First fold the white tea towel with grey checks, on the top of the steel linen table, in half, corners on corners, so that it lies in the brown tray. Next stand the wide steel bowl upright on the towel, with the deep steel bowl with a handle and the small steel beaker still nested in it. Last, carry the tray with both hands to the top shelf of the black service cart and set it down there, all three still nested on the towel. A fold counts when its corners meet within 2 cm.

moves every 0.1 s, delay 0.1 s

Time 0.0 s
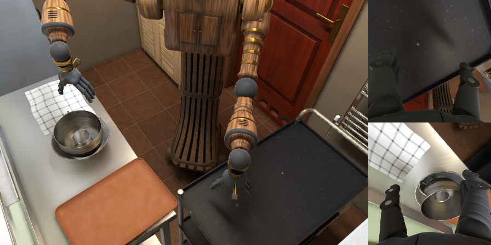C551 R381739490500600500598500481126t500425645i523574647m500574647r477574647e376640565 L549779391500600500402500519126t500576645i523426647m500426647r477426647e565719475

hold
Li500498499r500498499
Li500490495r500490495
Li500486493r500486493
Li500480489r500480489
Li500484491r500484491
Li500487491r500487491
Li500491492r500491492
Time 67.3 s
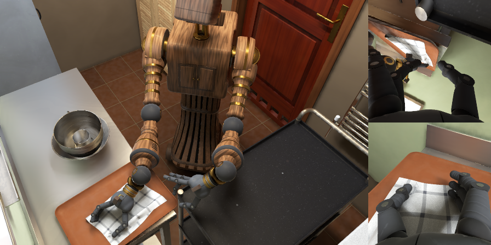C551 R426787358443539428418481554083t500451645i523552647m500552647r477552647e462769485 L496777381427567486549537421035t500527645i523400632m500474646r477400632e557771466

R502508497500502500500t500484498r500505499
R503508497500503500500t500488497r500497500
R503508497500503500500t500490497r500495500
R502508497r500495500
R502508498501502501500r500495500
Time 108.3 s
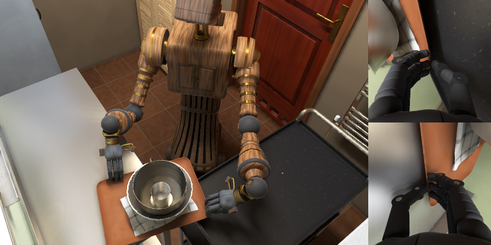C551 R428789412507574433526434429000t500489643i523504645m500504646r477504645e434802515 L527788374434575497575566495000t500512644i523490647m500496645r477493643e573760459

R497488503502498500500t500498500i500503500m500503500r500503500 L496501503501501499500t500503500i500497500m500497500r500497501
R494483503504495500500t500498499i500504500m500504500r500504500 L496501502t500503500i500496500m500495500r500496501
R490481501506491499500t500491500i500514501m500515501r500514501 L497501500t500505500i500494500m500489501r500494502
R486484498508488499500t500487501i500516501m500516500r500516501 L498501499t500505500m500490501r500494502
R483488495507486498500t500490501i500514501m500515500r500515501 L498501500t500505500m500492501r500494502
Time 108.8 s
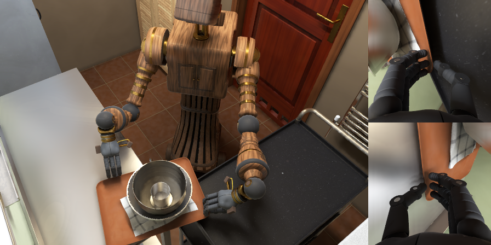C551 R425782413512577438531438428007t500484643i523509646m500509646r477509646e429796511 L526788375435576499576565495009t500517644i523486647m500491646r477489644e572759459

R482493494505485496500t500495501i500509500 L498501500t500502501
R483500492502484495500 L499501500t500499500m500498500r500497501
R484505491500484495500i500502500 L499501500r500498501
R485509492499486494500 Lm500499500
R487511493498487494500
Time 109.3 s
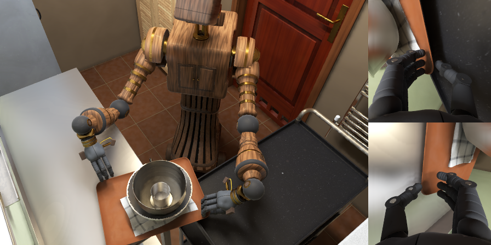C551 R417780410533580451547440435031t500475645i523524646m500524646r477524647e419782506 L525789374435576499576565495020t500520645i523482647m500483646r477483646e572759459

R490511494498490495500
R493509496498493496500
L501499500
R499501500500499499500
hold
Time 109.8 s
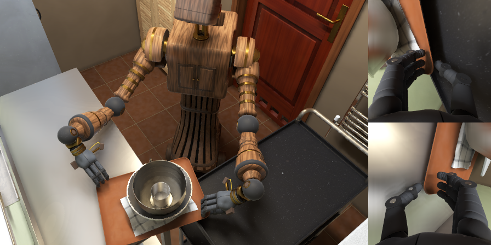C551 R412785407548575455551434445032t500475645i523524646m500524646r477524647e415777505 L525789374435576499576565495020t500520645i523482647m500482646r477483646e572759459

hold
R502503499t500504500i500496500m500496500r500495500 Lt500497500i500504500m500504500r500504500
R504506497t500505500i500495500 L501499500t500496500i500505500m500505500
R505506496m500496500r500495500 L502499500t500496500i500505500r500505500
R504504496t500505500i500495500m500496500r500495500 L502499500t500496500i500505500m500505500r500505500
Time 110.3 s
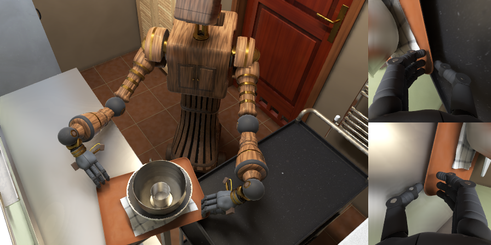C551 R413787406549575456551434445027t500477645i523521646m500522646r477521647e416777504 L525789374435576499576565495016t500518645i523485647m500485647r477485646e572758459

R501503499t500499500i500495500m500496500r500495500 L502500500t500501500i500505500m500505500r500505500
R500502501t500499500i500495500m500496500r500495500 L503501500i500505500m500505500r500500499
R500503501i500495500m500496500r500494500 Li500506500m500505500r500499500
R499503502i500495500m500496500r500494500 Li500501499m500505500
R499503502i500495500m500496500r500494500 Lt500499500i500503499m500500499r500502500
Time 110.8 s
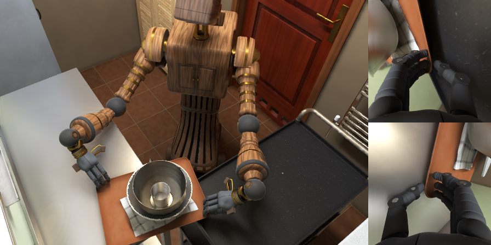C551 R413788406548575455551434445018t500481644i523515647m500516646r477514647e417778504 L526789374435576499576565495009t500518645i523489648m500491647r477486647e572759459

R498503502i500495500m500496500r500494500 Lt500490497i500507497m500503498r500507498
Ri500495500m500496500r500494499 Lt500481492i500513495m500507496r500512496
Ri500499500m500496501r500495500 Lt500476488i500516493m500511495r500515494
Ri500500499m500495500 Lt500480490
Rm500495500r500498500 Lt500480489i500517492r500516493
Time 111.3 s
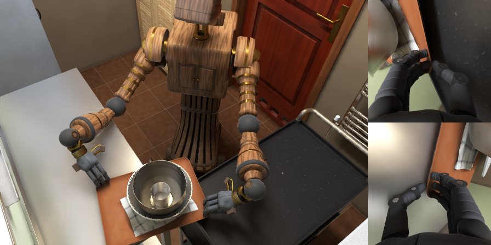C551 R413788406549575455551434445010t500483643i523511647m500510647r477506647e416778505 L526789374435576499576565495000t500513643i523490647m500497644r477486647e572759459

Rt500497501i500498499m500499499
Rt500503500i500494499m500498499r500496498 Lt500480490
Rt500511496i500490497m500494497r500491496
Rt500519491i500486494m500489495r500487493
R499502501t500519491i500485493m500490495r500487493
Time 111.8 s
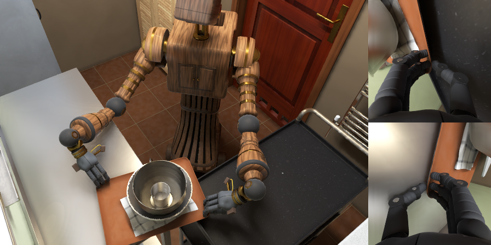C551 R413789406549575455551434445004t500485643i523511647m500506646r477504647e416778505 L526789374434575499575566495000t500512643i523490647m500497644r477486647e572759459

Ri500484493m500492496r500486493
hold
Rt500517492
hold
hold
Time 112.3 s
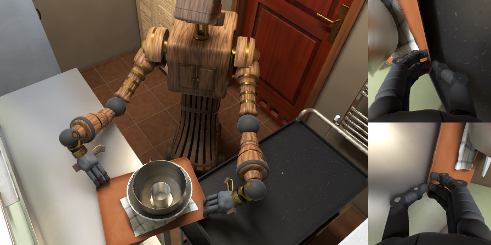C551 R413789406549575455551434445000t500487642i523510647m500503644r477504646e416778505 L526789374434575499575566495000t500512643i523490647m500497644r477486647e572759459

R499500500500500501500 L500499500
R500498500 L500496500
R500493500 L499492500499500500500
R500488501499500501500 L499487500498500500500
R500481501498500501500 L500480501
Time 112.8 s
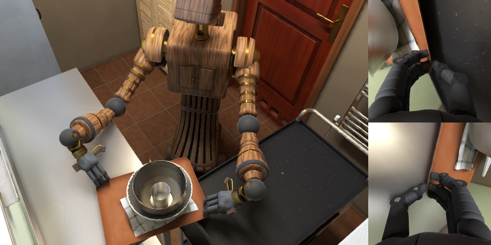C551 R413788406548575455551434445000t500487643i523509647m500503644r477503646e416778505 L526789374435576499576565495000t500513644i523491647m500497644r477488647e572759459

R500477502t500519491r500489495 L501476502
R500475503 L501474502498500500500t500479488m500506497r500511495
R500479503499499501500 L501478502
R500486502 L501486502
hold
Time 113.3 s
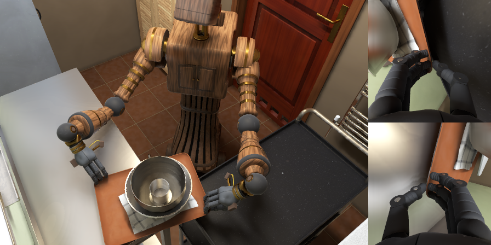C551 R413778406548575454552434446000t500486643i523509647m500502644r477501646e415774503 L526779374435576497576565494000t500514644i523491647m500498644r477490646e572757459

hold
hold
Rt500520490m500494498r500491496
hold
R500496503499500501500 L501495503
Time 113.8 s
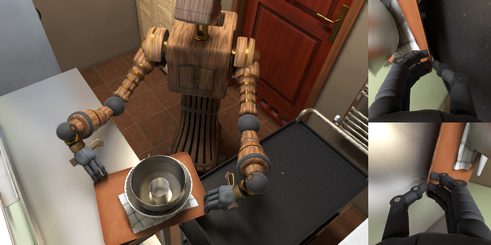C551 R413778406548575454552434446000t500486643i523509647m500502644r477501646e415774503 L526779374434575497575565494000t500514644i523491647m500498644r477490646e572757459

hold
hold
hold
R509496499499499500500 L511496502499500500500
R518496496499498500500 L522496503499499500500
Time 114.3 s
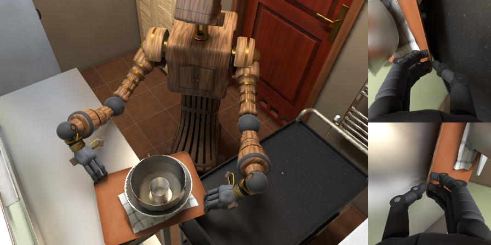C551 R413778406548575453552433446000t500486643i523509647m500502645r477501646e415775503 L526778374434575497575565494000t500514644i523491647m500498644r477490646e572757459

R527496493500497501500 L531496504499497500500r500510496
R532495491500496501500 L536496504499497500500
R534496491499496501500 L538496505500497500500
R534496491499496501500 L539495505500497500500
R535495490500496500500 L539495505499497500500
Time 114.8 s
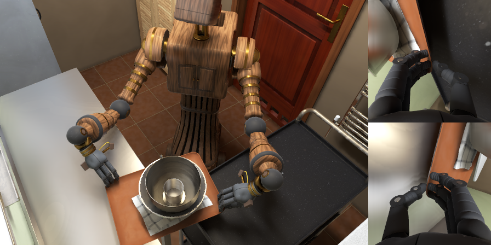C551 R427778401550574456554433449000t500486643i523509647m500502645r477500646e424776498 L542778375434575493576566498000t500514644i523491647m500498644r477490646e582763460

R536495490500496500500 L540495505499496500500
R536496490499496501500 L540496505500496500500
R535496491499496501500 L539496505500497500500
R535496491500496500500 L538496506500497500500
R535497492500496500500 L539496507499497499500
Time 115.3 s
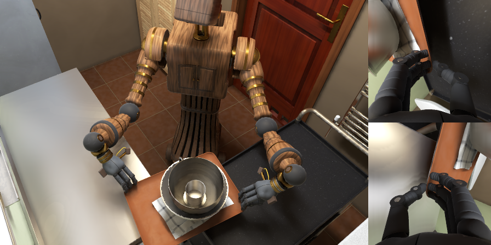C551 R447777395553575459558433453000t500486643i523509647m500502645r477500646e436774492 L563778377435575489575566503000t500514644i523491647m500498644r477490646e595766463

R536497493499496501500 L539497508499497499500
R536498494499496501500 L539498509500497500500
R536498494499496500500 L539497510500496500500
R536498495500496500500 L538498511500496500500t500478488i500517492r500509496
R536498496500496501500 L538499511500497500500
